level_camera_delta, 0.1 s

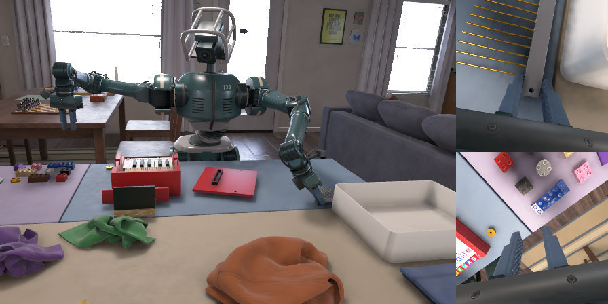R -597 331 1299, 0 100 1, -97 0 25, 28. L 332 487 1072, 56 82 10, 19 -1 -98, 24. Base. Camera 507, 1 30 95, 100 -4 0

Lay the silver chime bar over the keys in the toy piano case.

R500500500 L499500503500500500476 B500500500
